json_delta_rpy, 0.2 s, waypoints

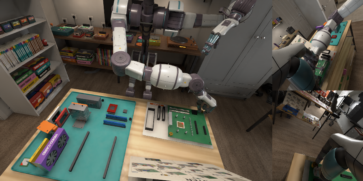R 545 468 43, 1 5 -100, 30 95 5, 0, tips 20 44 152, 24 75 155, 9 55 79. L 331 429 386, 0 0 -100, -77 64 0, 119, tips 21 12 152, 34 -127 155, 9 -129 155. Base. Camera 1156 67 694, -74 -7 -67, -15 99 7

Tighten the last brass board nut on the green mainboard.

{"right": {"position": {"x": -3.0, "y": 0.9, "z": -0.8}, "rotation": {"roll": 0.4, "pitch": -0.3, "yaw": -6.0}, "thumb": {"thumb_x": 5.1, "thumb_y": 11.4, "thumb_z": -3.4}, "index": {"index_x": 2.0, "index_y": -13.7, "index_z": -4.3}, "middle": {"middle_x": 0.0, "middle_y": 0.0, "middle_z": -0.1}}, "left": {"position": {"x": -0.5, "y": 0.1, "z": 0.0}, "rotation": {"roll": -0.1, "pitch": -0.1, "yaw": -0.1}, "thumb": {"thumb_x": 0.9, "thumb_y": 0.3, "thumb_z": 0.5}, "index": {"index_x": 0.1, "index_y": -1.7, "index_z": 0.0}, "middle": {"middle_x": 0.0, "middle_y": -0.6, "middle_z": 0.0}}, "base": {"forward": -0.1, "left": 0.0, "turn_left": 0.0}}
